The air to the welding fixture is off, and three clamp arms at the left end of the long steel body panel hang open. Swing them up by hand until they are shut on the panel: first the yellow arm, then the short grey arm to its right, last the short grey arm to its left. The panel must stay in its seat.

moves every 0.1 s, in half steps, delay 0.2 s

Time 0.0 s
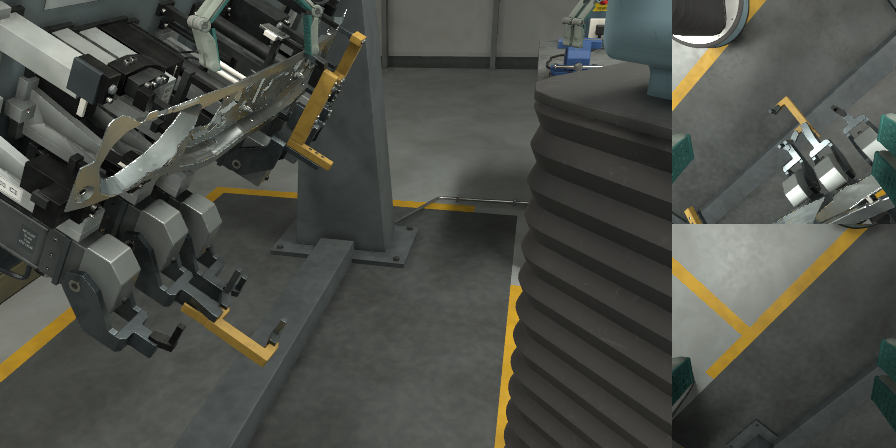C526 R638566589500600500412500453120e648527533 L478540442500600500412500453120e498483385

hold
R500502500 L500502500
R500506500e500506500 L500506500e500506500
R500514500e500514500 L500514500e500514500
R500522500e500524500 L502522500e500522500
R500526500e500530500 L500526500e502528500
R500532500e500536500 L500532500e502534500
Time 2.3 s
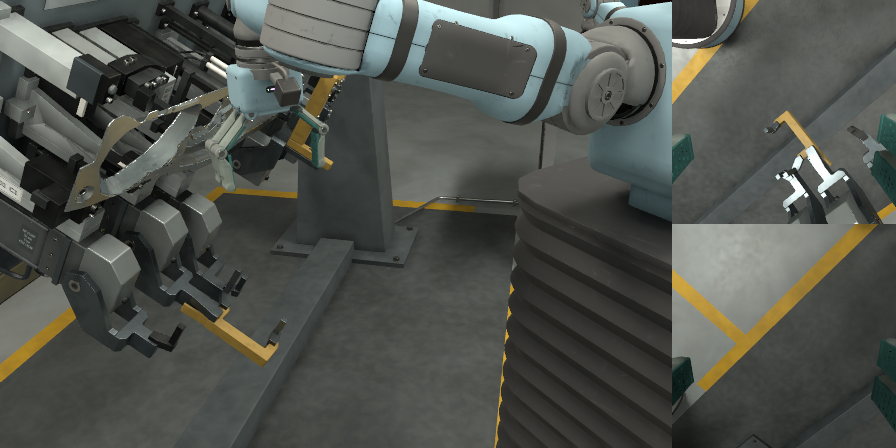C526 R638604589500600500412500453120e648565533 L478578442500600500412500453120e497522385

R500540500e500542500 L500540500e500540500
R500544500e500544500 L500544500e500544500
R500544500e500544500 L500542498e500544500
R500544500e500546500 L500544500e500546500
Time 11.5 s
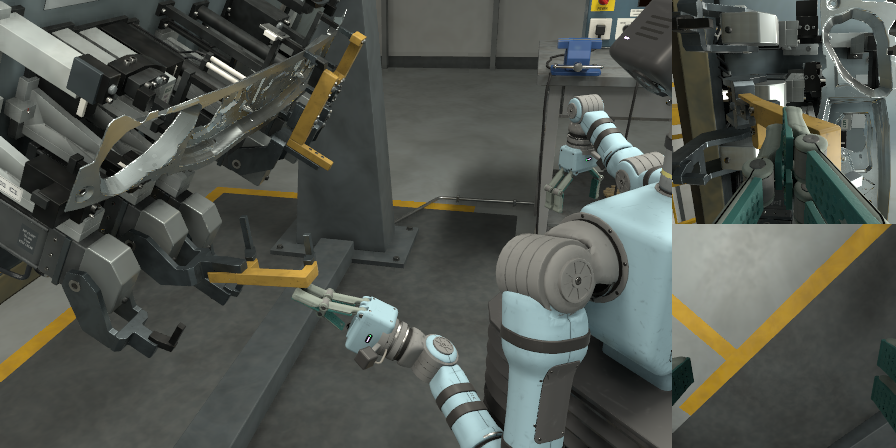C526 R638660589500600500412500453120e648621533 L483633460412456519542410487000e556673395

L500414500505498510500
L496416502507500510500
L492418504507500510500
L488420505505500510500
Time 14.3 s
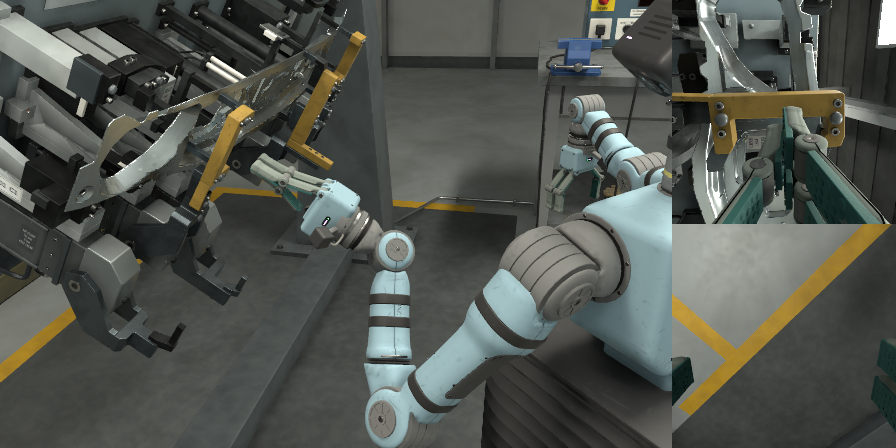C526 R638659589500600500412500453120e648621533 L472587469419444517554417483000e521663417

L495610544494504492500
L492610542494504492500
L490608539494504492500
L490612539496504492500
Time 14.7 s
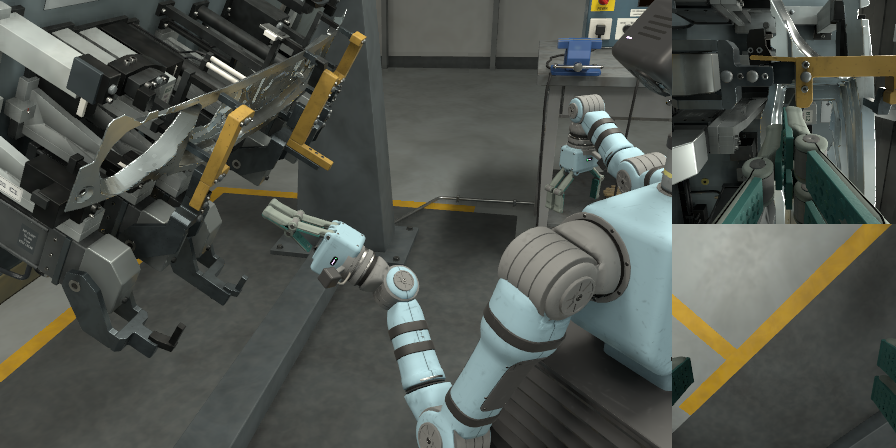C526 R638660589500600500412500453120e648621533 L472609477417448519550415484000e538671418

L490612533496504492500
L488612527494504492500
L485614523494502492500
L479612521495502490500
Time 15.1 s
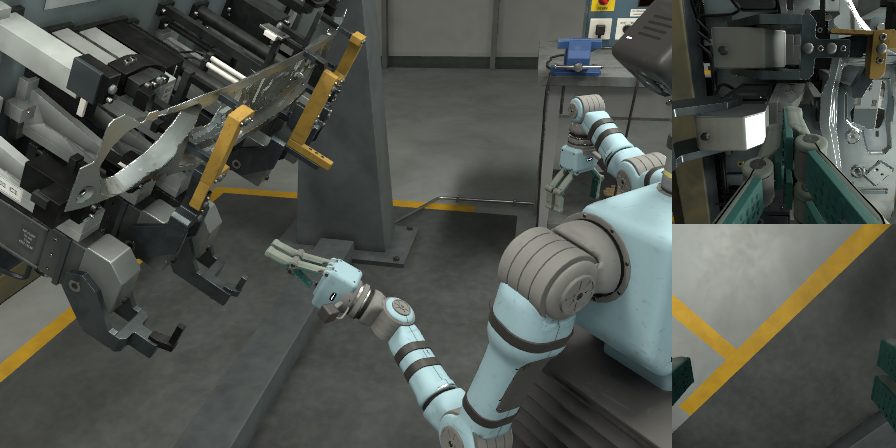C526 R638660589500600500412500453120e648621533 L470632485415452522546413485000e545673420

L473610518495504490500
L463606518495504490500
L451602519497502490500
L432584524497502490500
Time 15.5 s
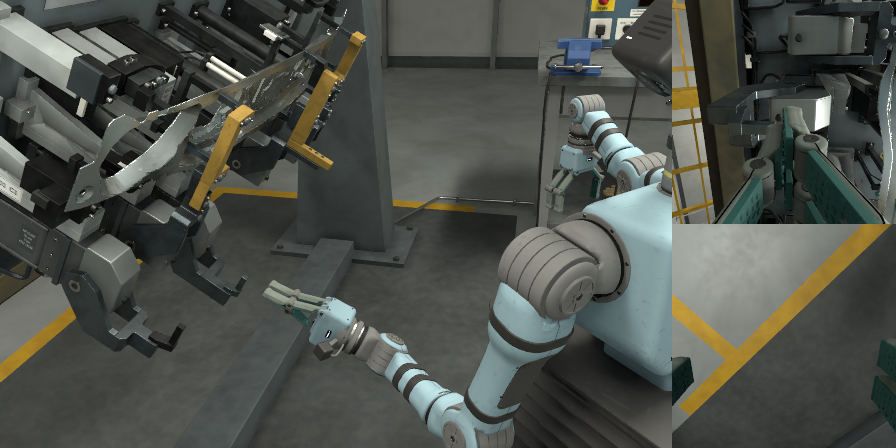C526 R638659589500600500412500453120e648621533 L466655490414456525542410487000e545673423

L418562529495502490500
L416518527
L423480524
L435464520
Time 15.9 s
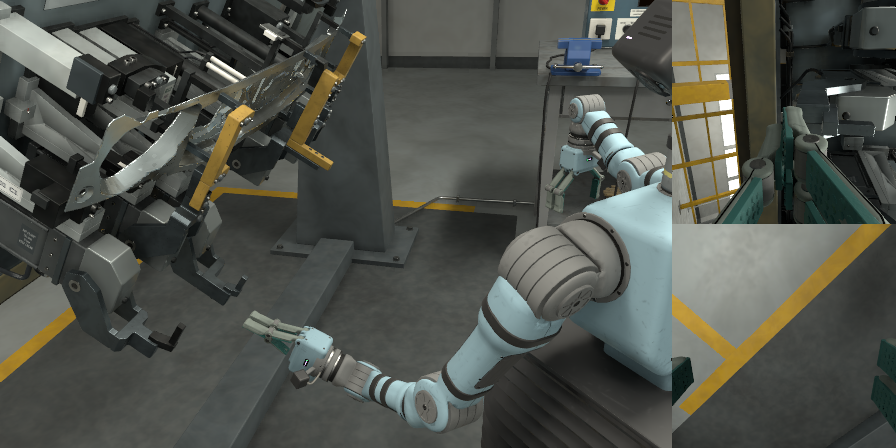C526 R638659589500600500412500453120e648621533 L453672494413460528539409488000e535667436

L451466515
L473480510
hold
hold
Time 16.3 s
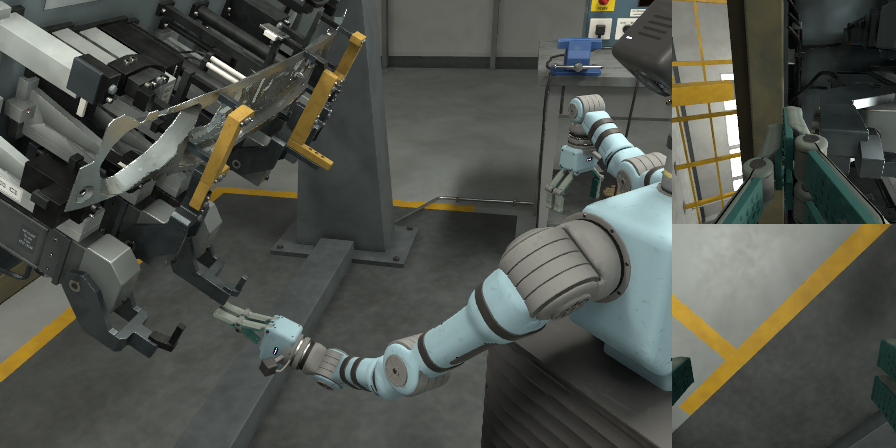C526 R638660589500600500412500453120e648621533 L440667498412461528537408489000e526658444

L498500500500500498500
hold
hold
L506490496
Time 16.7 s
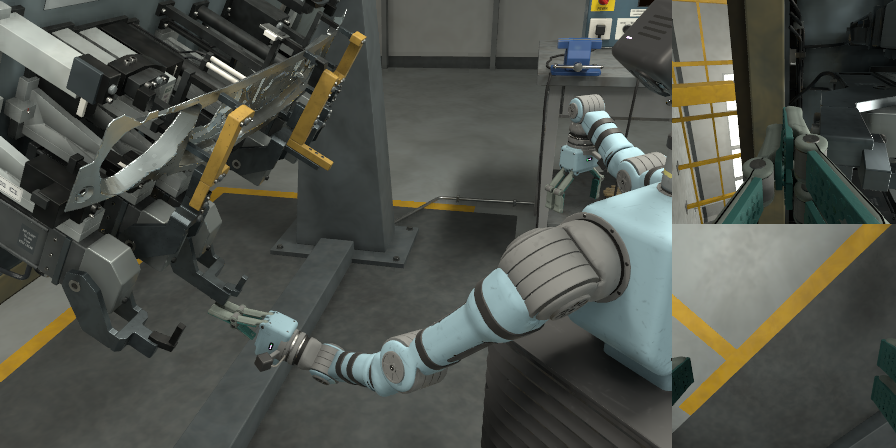C526 R638660589500600500412500453120e648621533 L439666499412463528536407489000e525658444

L514482495
L514484495
L512490497
L508490498
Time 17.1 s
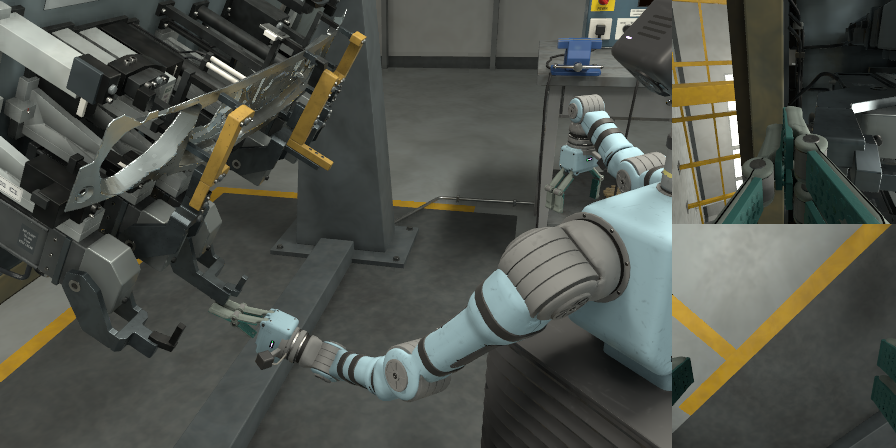C526 R638660589500600500412500453120e648621533 L440664498411463528535407489000e527660441

L510488497
L512486497
L514484495
L518482493
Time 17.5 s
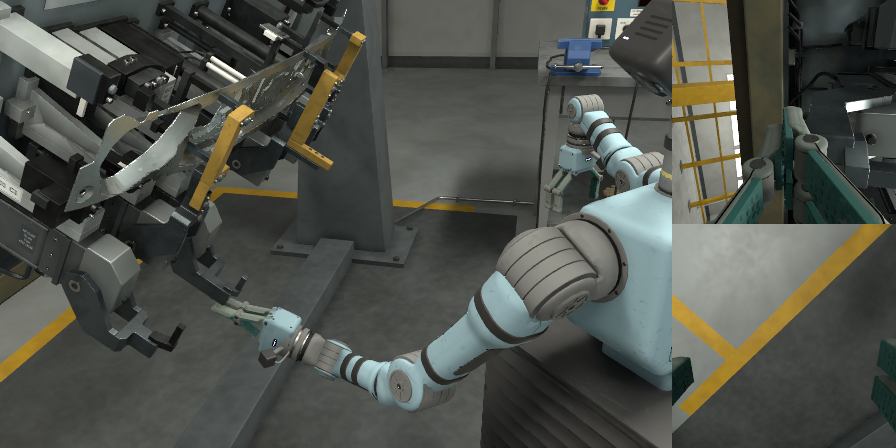C526 R637660589500600500412500453120e648621533 L441664498411464528534407489000e528662439

L520480493502500502500
L524478493
L525476491
R506498498 L527476492502500504500
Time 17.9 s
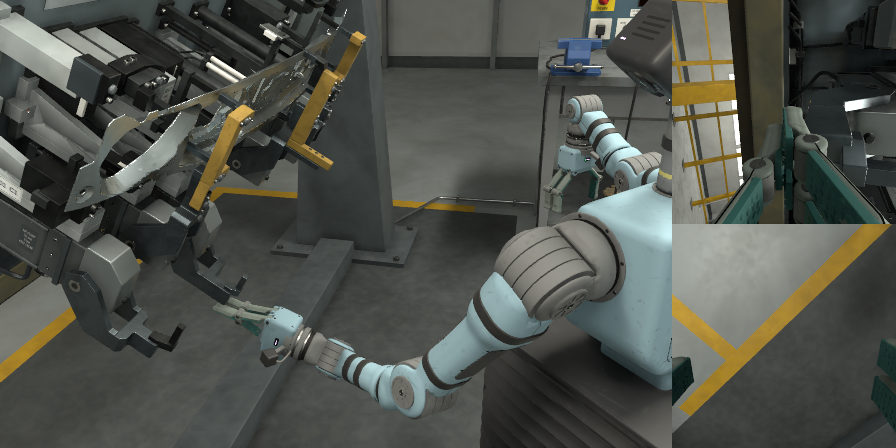C526 R637660589501600500412500453120e648621533 L442664498411465528533406490000e529664436

L527474492
L527472492502500504500
L527472492502500504500
L529470492502500504500
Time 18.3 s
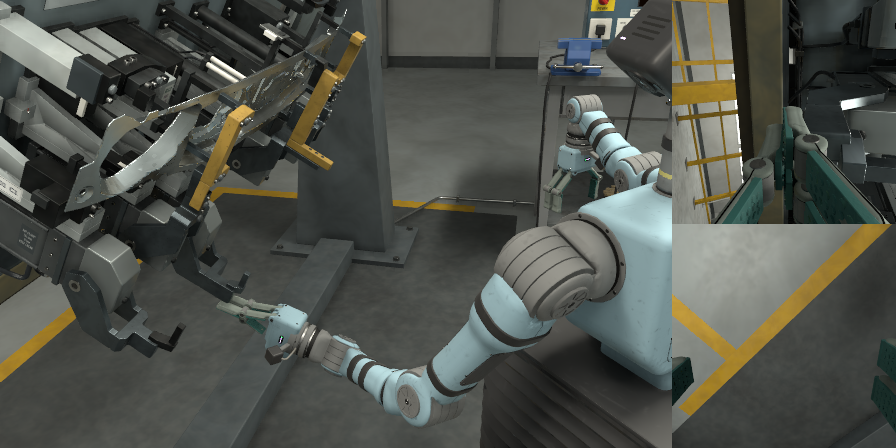C526 R637660590501600500412500453120e648621533 L444662497410467529532406490000e531666434

L529470490502500504500
L527470490
L527470492
L527470492502500504500
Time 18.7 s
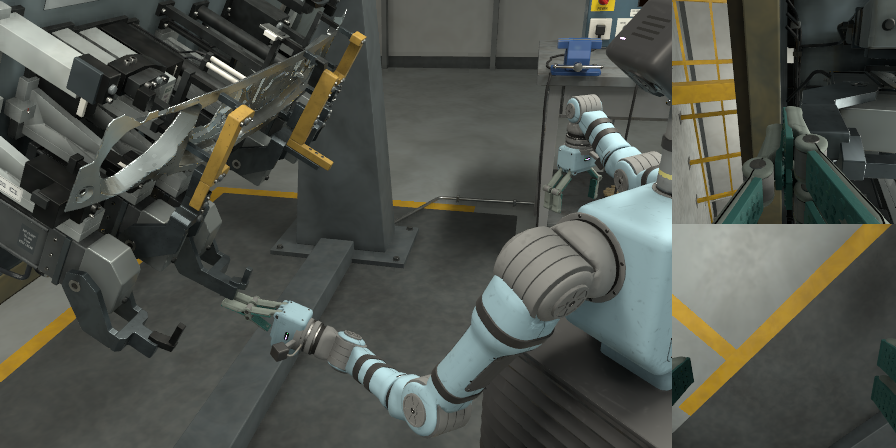C526 R637660590501600500412500453120e648621533 L447660496410468529530405491000e533667431

L527468492
L527468492
L525468491
L525468491502498504500
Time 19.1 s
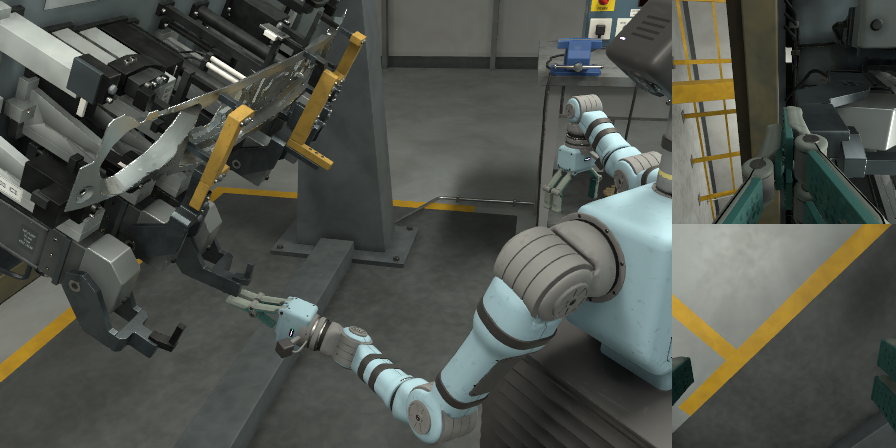C526 R637660590501600500412500453120e648621533 L449658496409470529529405491000e535669428

L525466491
L525466491
L525466491504500506500
L525464491
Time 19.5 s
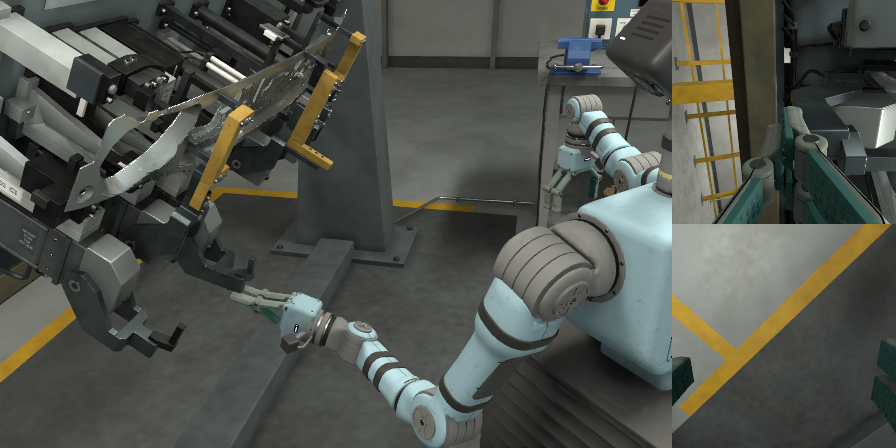C526 R637660590501600500412500453120e648621533 L451656495409471529528404492000e536670427

R508498496 L523464491502500506500
L523464491502500506500
L523464491
L523462491504500506500
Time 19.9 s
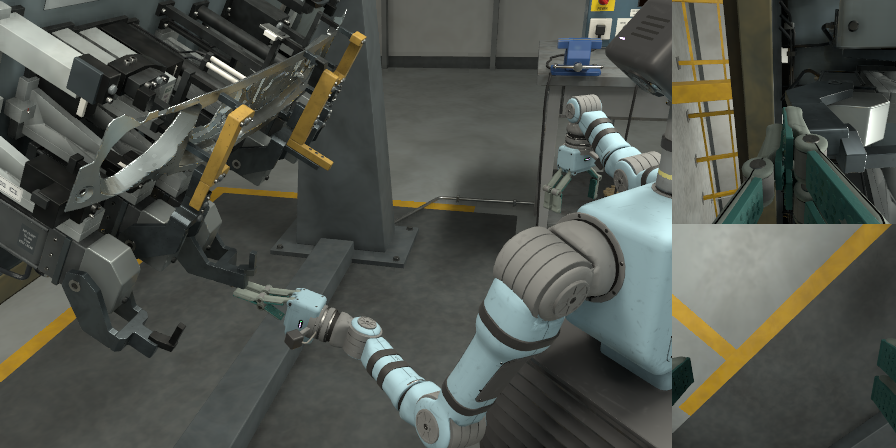C526 R637660590501600500412500453120e648621533 L453654494409472529527404492000e537670425

L520462493
L520462493504500506500
L520462493
L520460493502500506500
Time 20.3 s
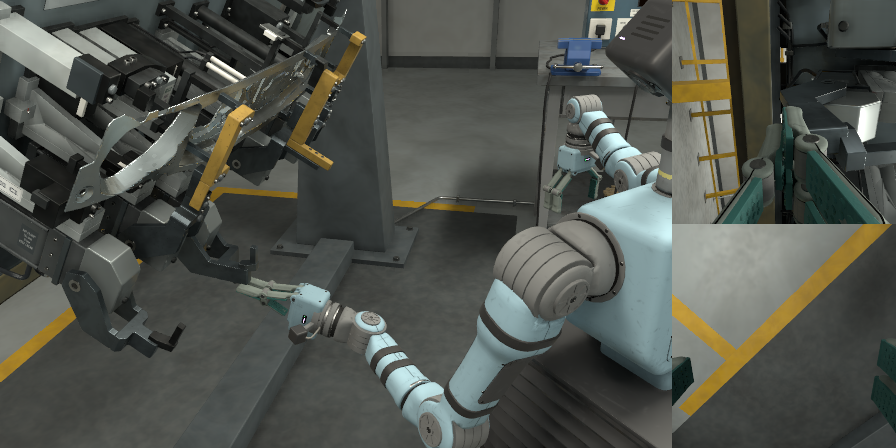C526 R637660590501600500412500453120e648621533 L455651494408473529525404492000e538671424

L518460493
L518460493
L516460493504500506500
L516458493
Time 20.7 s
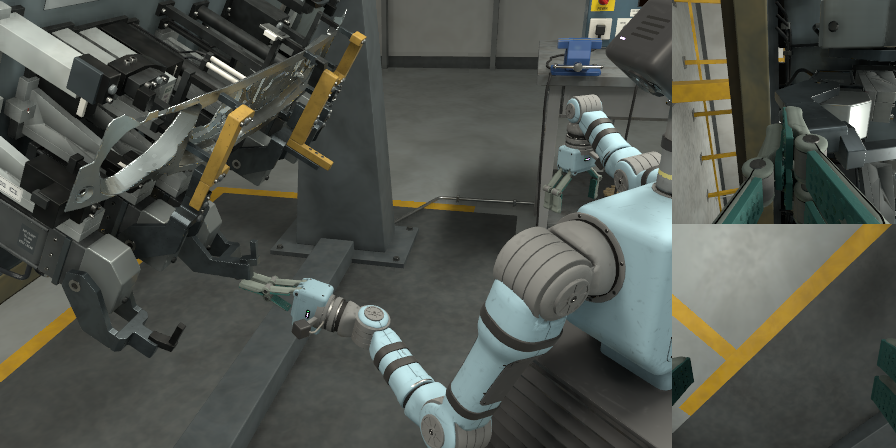C526 R637660589501600500412500453120e648621533 L457649493408475530524403493000e539671424

L516458493
L516458493502500506500
L514458495
L512464495
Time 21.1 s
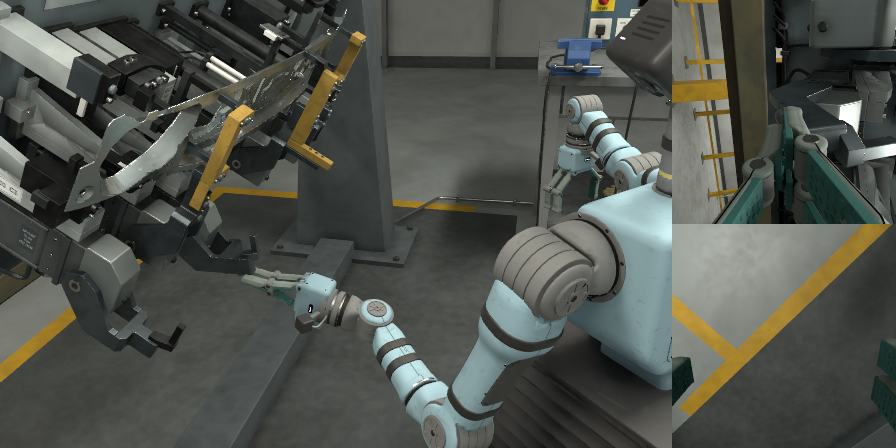C526 R637660590501600500412500453120e648621533 L458646493408476529523403493000e539671423

hold
hold
L508474496
hold
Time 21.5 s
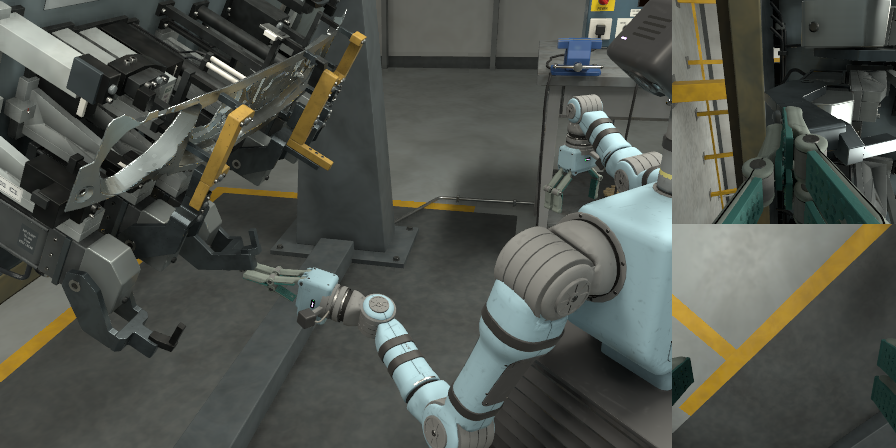C526 R637660589500600500412500453120e648621533 L459644493407476530523403493000e540671423

hold
L508472496
L510468495
L510464495
L512460495504500504500
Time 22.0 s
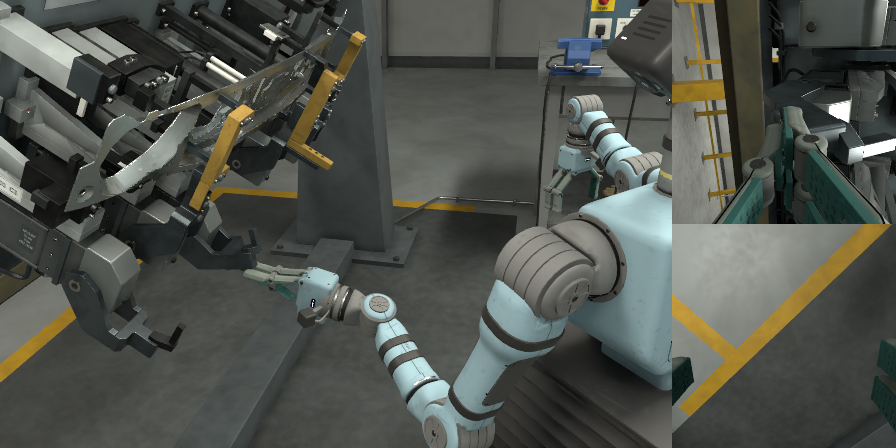C526 R637660589500600500412500453120e648621533 L459643493408476530523403493000e540671423

L512458495
L510458495
L510458495502500506500
L510456495
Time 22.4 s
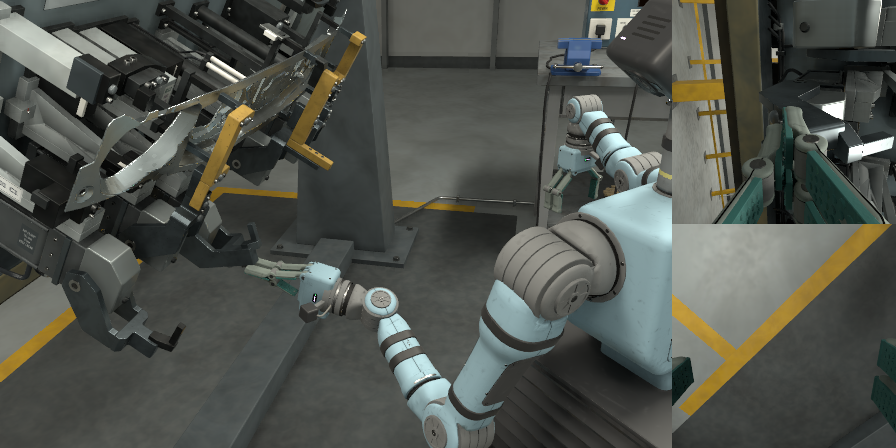C526 R637660590501600500412500453120e648621533 L460641492407478530521403493000e540671424

L508456496504500506500
L508456496504500506500
L506458496
L506460496
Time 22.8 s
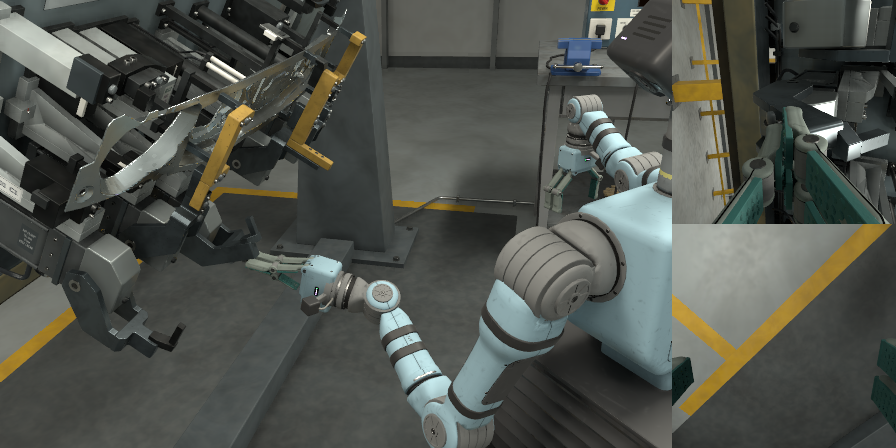C526 R637660589500600500412500453120e648621533 L461637492407479529520402494000e540671424

L504460496504500504500
L504460496502500504500
L504462498
L502462498
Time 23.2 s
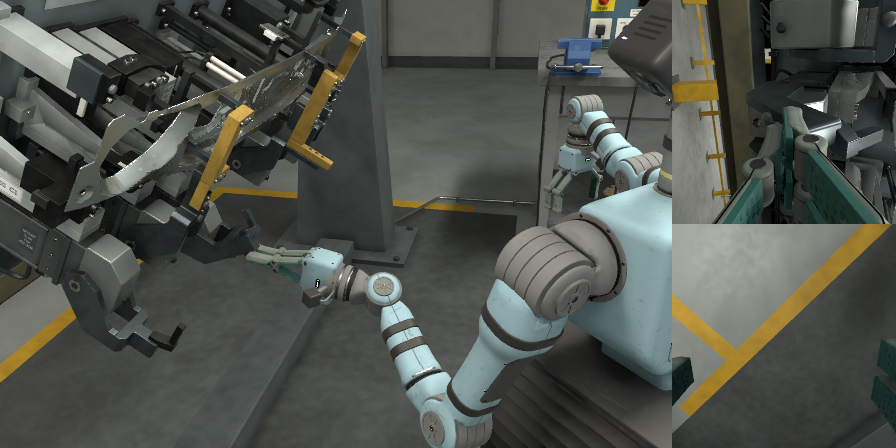C526 R637660589500600500412500453120e648621533 L462634492407480529519402494000e539671425

L502462498504500504500
L500462498
L500464498502500504500
L500464498
